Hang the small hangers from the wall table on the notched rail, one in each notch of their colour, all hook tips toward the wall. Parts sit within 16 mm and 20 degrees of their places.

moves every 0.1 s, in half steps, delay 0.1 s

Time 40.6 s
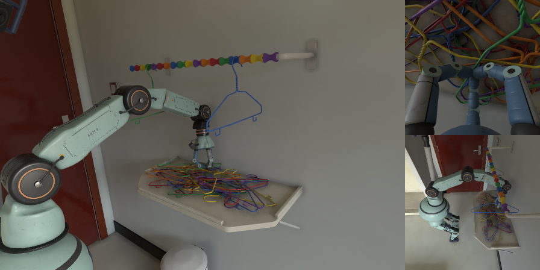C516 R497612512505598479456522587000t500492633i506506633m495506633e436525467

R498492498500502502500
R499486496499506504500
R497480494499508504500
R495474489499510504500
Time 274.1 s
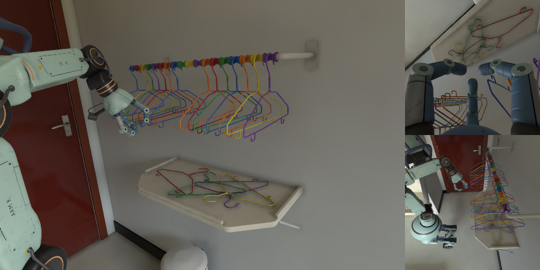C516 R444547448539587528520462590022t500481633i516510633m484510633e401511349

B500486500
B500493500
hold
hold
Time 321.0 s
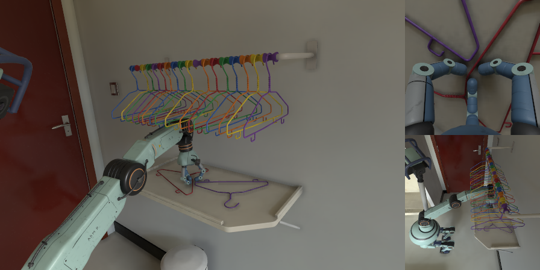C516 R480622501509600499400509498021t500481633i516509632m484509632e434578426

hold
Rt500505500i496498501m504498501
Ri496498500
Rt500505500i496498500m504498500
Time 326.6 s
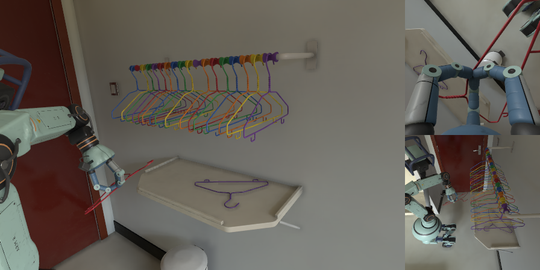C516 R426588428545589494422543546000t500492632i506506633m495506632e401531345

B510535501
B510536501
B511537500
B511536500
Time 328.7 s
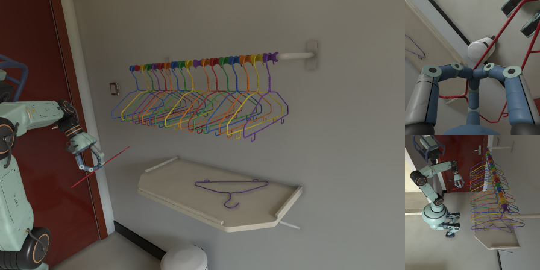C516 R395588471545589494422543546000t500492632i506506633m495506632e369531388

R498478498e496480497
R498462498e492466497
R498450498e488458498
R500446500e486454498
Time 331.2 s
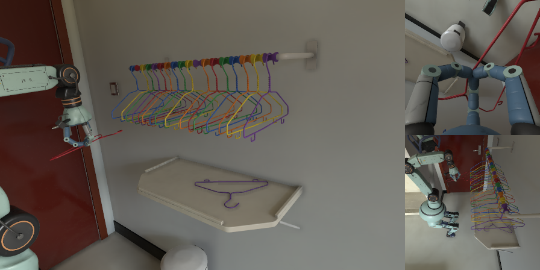C516 R388562464502599513419494558001t500491632i507506633m494506633e341513384

R495490493508502513500
R495492493507502511500t500503499m502496498
R498494498503502506500
R500498500
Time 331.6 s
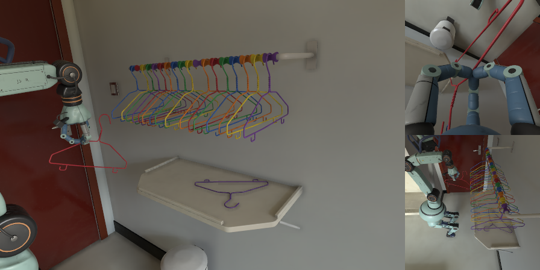C516 R386559463492598519421482559001t500491632i507506633m494506633e334513388

Ri498497497
hold
hold
R502498502502500498500t500507496i492493493m507493493
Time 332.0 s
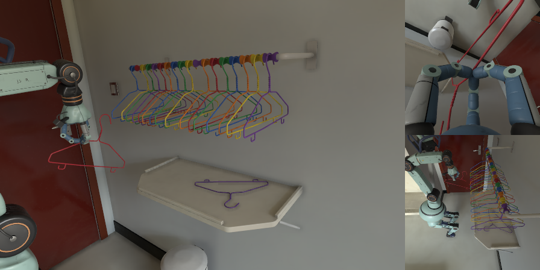C516 R386559463491598520422481559001t500491632i507506633m494506633e334513388

R503498504505500495500t500512491i485489486m514489486
R505496509510502489500t500516487i480486479m519486479
R508494513512502485500
R511492520515502480500t500516487i481486479
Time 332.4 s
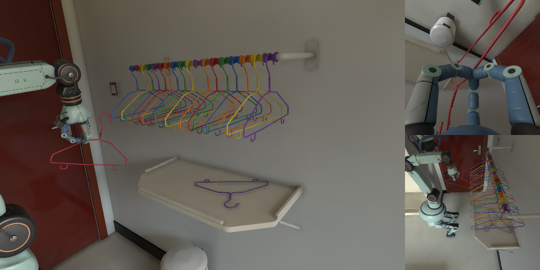C516 R387559464495597523421482559000t500492632i506506633m494506632e333514386

R515492524517502476500
R518490531520502472500
R527484542520502470500
R537476553515502478500
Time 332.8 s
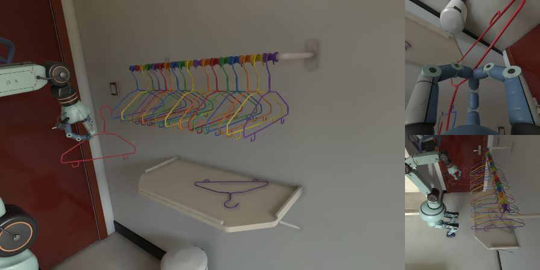C516 R391557469512593535419488558000t500492632i506506633m495506632e334515378

R548468567510502489500
R551458569505500495500
R548446563
R541434554
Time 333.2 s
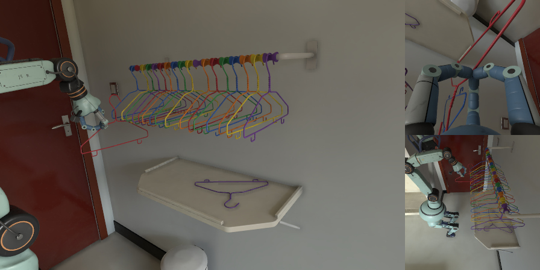C516 R401549483522588541419493558000t500492632i506506633m495506632e343512385

R534424545
R529416538500500500500
R526416534
R524420531
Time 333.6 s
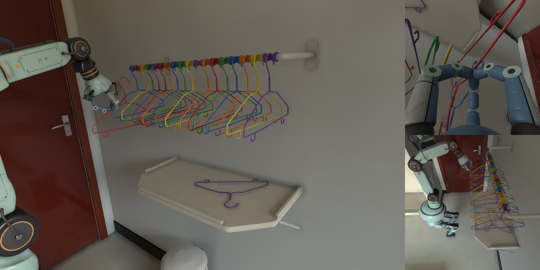C516 R409533493522588541419493558000t500492632i506506633m495506632e351510400

R522426531
R526442534
R529462538
R531486540
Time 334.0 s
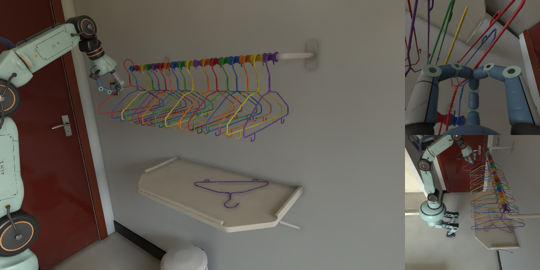C516 R414517500522588541419493558000t500492632i506506633m495506632e361511416

R527510536
R522524529
R515528520
R509528511
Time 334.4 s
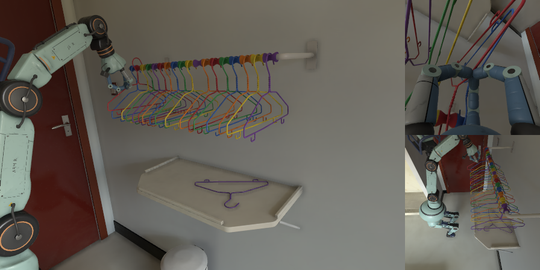C516 R420518508522588541419493558000t500492632i506506633m495506632e367514425

R503524504
R502518502
R502514502
hold
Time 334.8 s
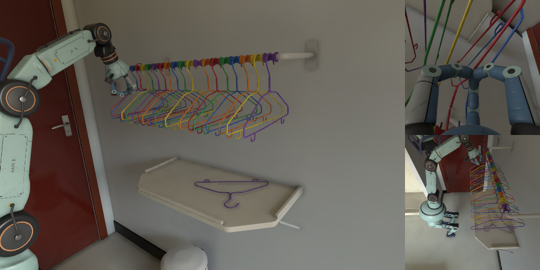C516 R421523510522588541419493558000t500492632i506506633m495506632e366513423

hold
R500500500
Rt500513489i484488482m516488482
R498500502t500503495i494494492m505494492
R498500502t500493500i507501498m493501498
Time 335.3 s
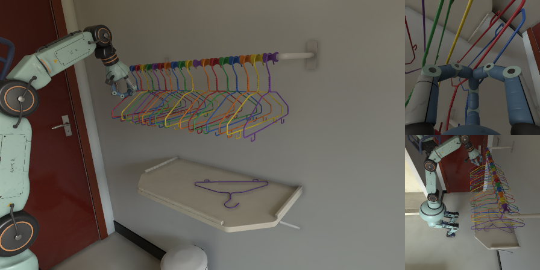C516 R422524510522588541419493558000t500492632i506506633m495506632e366513423

R498502502t500490502i511504501m489504501
Rt500489503i510504502m488505502
R500502502t500494501m493504502
Rt500498500m498501501
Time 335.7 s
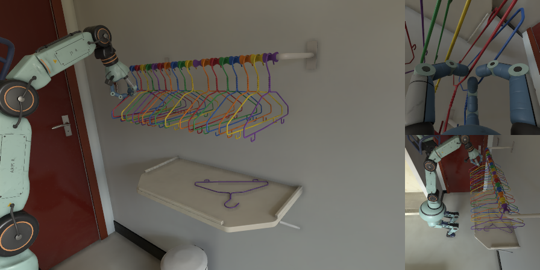C516 R421524511522588542419493558017t500483633i514508632m486508632e366513423

R498498500t500501499
R493484493t500501500
R488468484502500500500
R476464469510498503500
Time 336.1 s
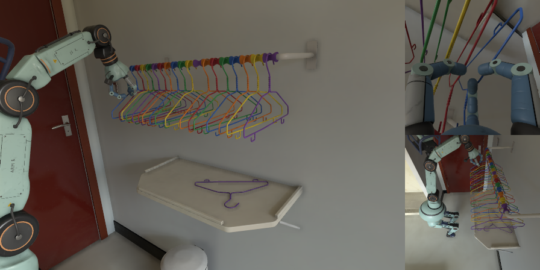C516 R420523510522588542419493558022t500481632i516509633m484509633e366513423

R461470457517498506500
R446496450525498507500
R436524451533498508500
R430544452539502507500
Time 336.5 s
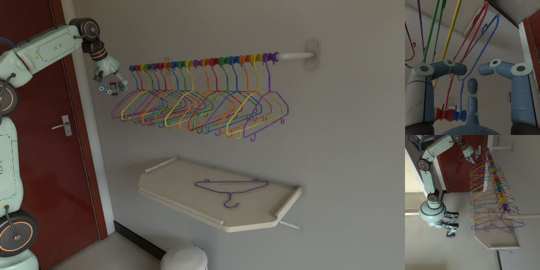C516 R412518502518583552418483555021t500481633i516509633m484509633e356510410

R433556457539506507500
R446568469535510507500
R466568483529514508500
R486560496523514509500
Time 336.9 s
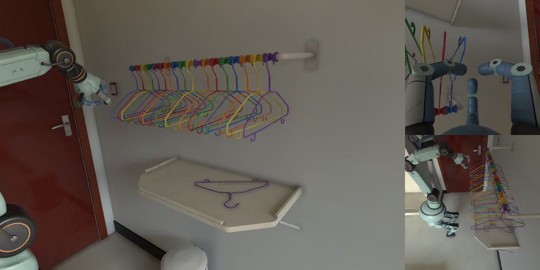C516 R398529494517565574422463550021t500481633i516509633m484509633e333514386

R499544504515510508500
R503524504505506505500
hold
hold
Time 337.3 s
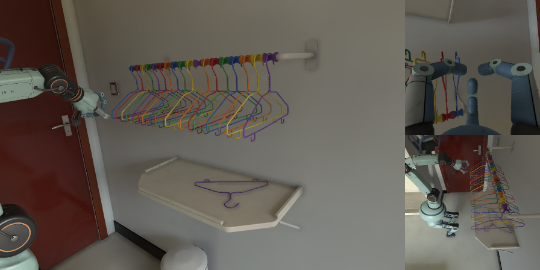C516 R397538494520556580428453551021t500481633i516509633m484509633e328516379

hold
hold
hold
B500499500
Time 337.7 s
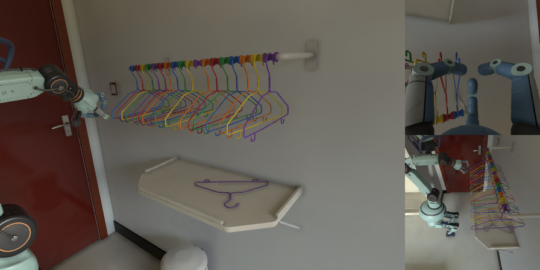C516 R397538494520557580428453552021t500481633i516509633m484509633e329516379

B498495500
B496491500
B495486500
B494482500
